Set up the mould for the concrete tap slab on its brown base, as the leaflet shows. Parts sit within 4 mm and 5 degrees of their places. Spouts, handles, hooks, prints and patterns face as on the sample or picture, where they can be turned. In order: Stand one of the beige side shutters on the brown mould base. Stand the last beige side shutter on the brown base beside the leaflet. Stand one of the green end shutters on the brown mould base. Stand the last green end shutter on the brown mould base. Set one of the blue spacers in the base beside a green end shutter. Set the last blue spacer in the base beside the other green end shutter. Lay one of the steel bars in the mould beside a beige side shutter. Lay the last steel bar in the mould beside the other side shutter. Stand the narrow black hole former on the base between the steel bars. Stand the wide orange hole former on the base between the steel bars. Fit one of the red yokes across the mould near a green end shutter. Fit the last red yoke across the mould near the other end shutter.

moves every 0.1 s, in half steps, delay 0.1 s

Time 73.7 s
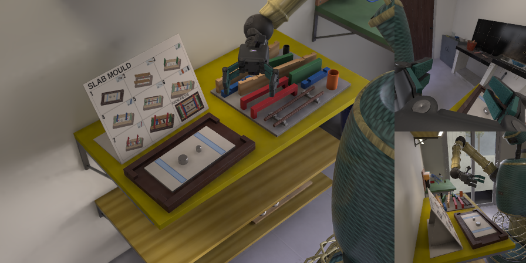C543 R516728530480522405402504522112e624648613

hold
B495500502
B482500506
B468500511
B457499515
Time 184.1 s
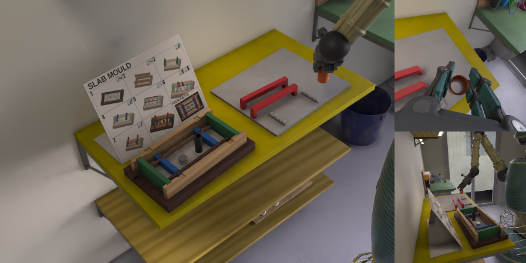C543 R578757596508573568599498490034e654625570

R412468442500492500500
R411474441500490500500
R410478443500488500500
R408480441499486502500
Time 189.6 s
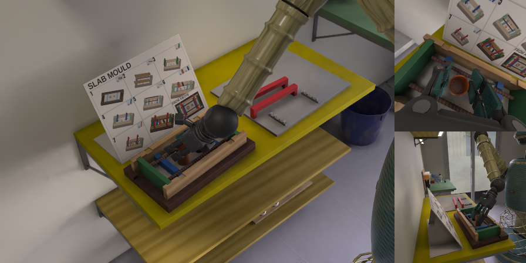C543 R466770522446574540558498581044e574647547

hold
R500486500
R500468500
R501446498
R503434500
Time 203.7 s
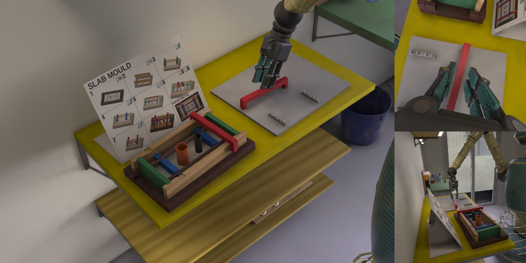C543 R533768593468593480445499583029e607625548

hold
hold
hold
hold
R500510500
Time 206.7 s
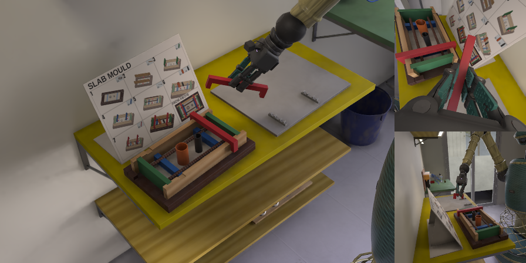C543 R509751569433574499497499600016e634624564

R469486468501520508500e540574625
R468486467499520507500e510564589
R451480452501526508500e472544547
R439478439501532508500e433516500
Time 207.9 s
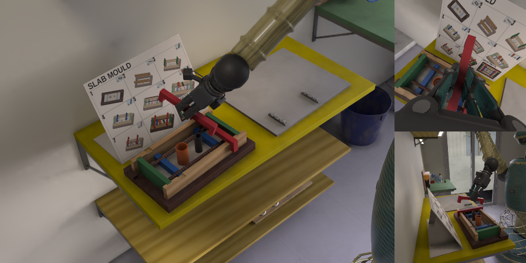C543 R471742528453580538560498580016e593633549

R439508433483520480500
R443518437480518480500
R452532448480516480500
R462542459483512483500
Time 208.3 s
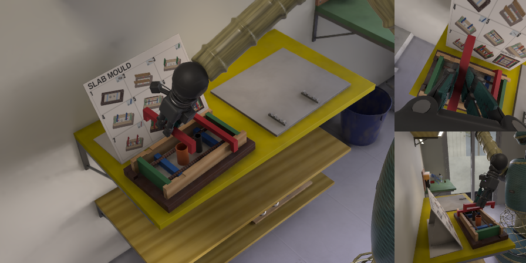C543 R459746514472591531571498570016e575645545

R474546472489506491500
R486544485493502496500
R497530495
R500518500
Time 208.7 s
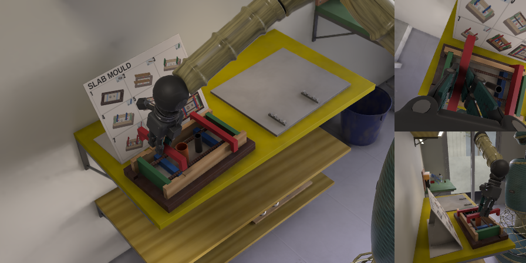C543 R455755510478594526573498568016e567653545

hold
R500502500
hold
hold
hold
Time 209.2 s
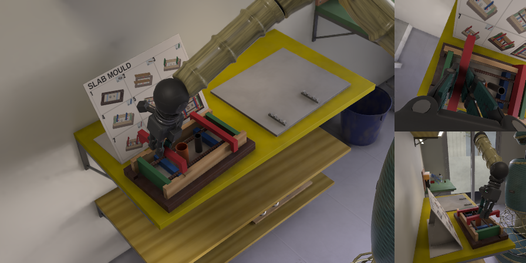C543 R455756510478594526573498568016e567653545

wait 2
R500516500
R500530500501502498500
R500530500
R501520498500500500500
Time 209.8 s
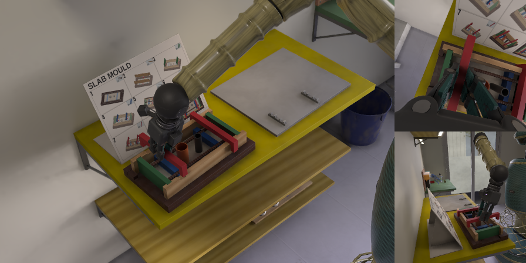C543 R455761510479594527574497568016e565655545

R503510497
R503506497
R503506497
R503504497
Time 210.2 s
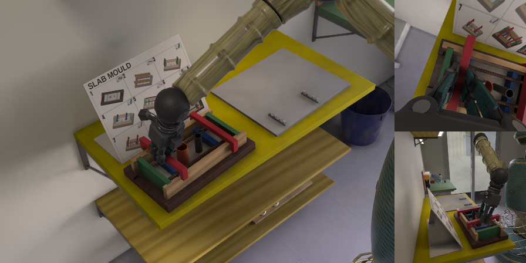C543 R456763509478594526573498568016e565656545

R501504498
R501508498
R501512498503500503500
R503512500505498504500
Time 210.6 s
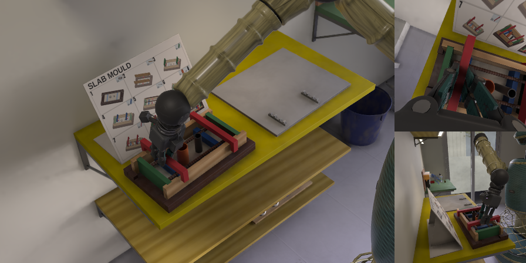C543 R456765509478594527574498568016e564656544

R502514501
R500516500
R498514499
hold
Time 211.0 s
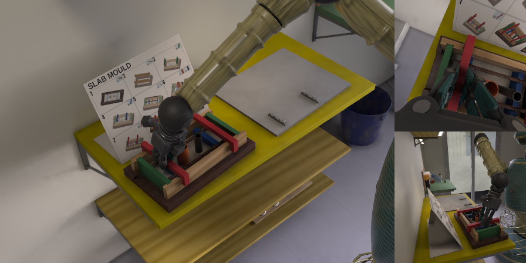C543 R456769509477593528573498568016e563657543

R500500497
R498502499
R498504499
R500504500
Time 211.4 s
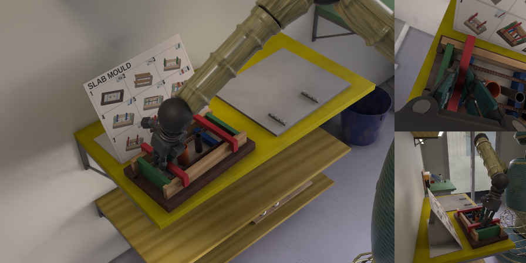C543 R456769509477593528573498568016e563657543

hold
hold
R502500501500502500510
R502500501500502500508
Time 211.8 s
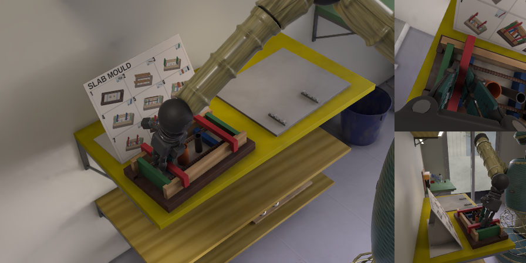C543 R456770509476593529573498568021e563657543

hold
hold
hold
hold
R501486498
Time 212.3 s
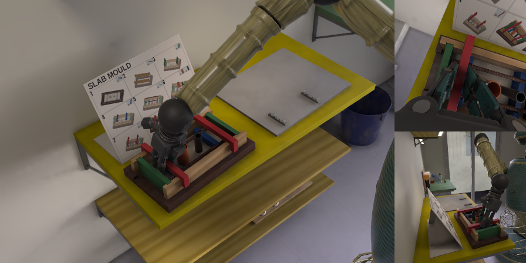C543 R456770509476593529574498568025e563657543

R501468498
R500446500
R500428500
R504418495
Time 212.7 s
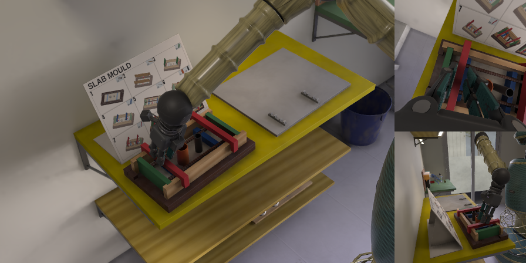C543 R456759509476593528574498568024e567653544

R510414488
R524416473
R537424461500500500540e538452480
R545434452500500500540
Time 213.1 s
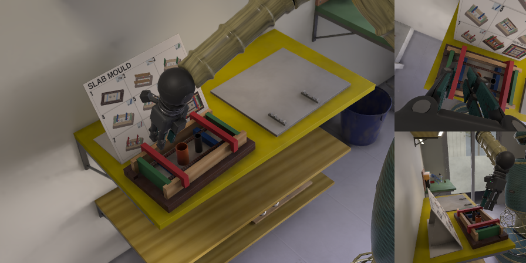C543 R461741504476593528574498568026e574644542

R546442447500500500540
R539458455501500498540
R533470465500500497540
R521484476498500499534
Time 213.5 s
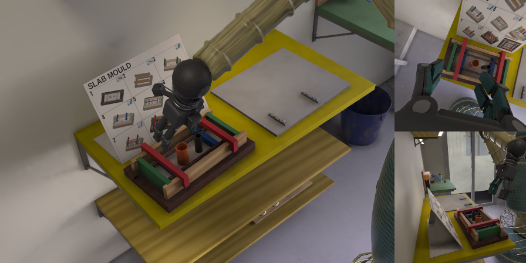C543 R470731494476593529573498568101e581637538

R512490486
hold
hold
hold
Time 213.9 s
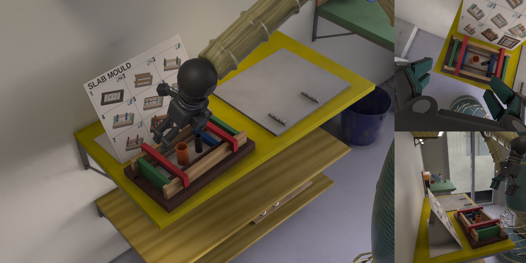C543 R472729492476593528573498568112e582636537

hold
hold
hold
hold
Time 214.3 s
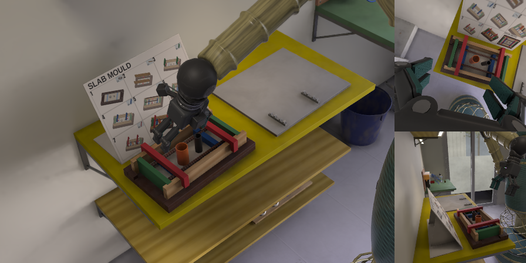C543 R472729492476593528573498568112e582636537

hold
hold
hold
hold
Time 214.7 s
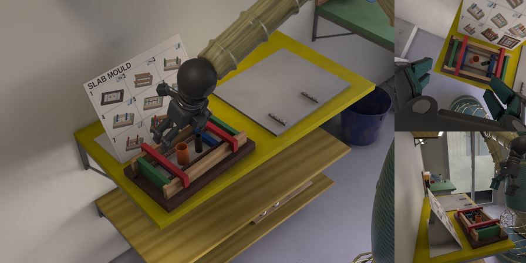C543 R472729492476593528573498568112e582636537

done
